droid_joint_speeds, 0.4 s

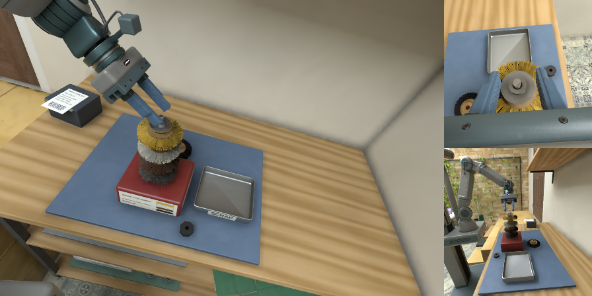R joints -22 14 -41 115 -47 58 -71, 435 -259 296, -13 -73 -67, -99 16 1, 42. Torso joints 503. Camera 51 -317 605, 70 -16 -70, -1 -98 22

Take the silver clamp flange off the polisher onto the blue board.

[0.02, 0.05, 0.00, 0.04, -0.01, -0.07, 0.05, 0.62, 0.000]
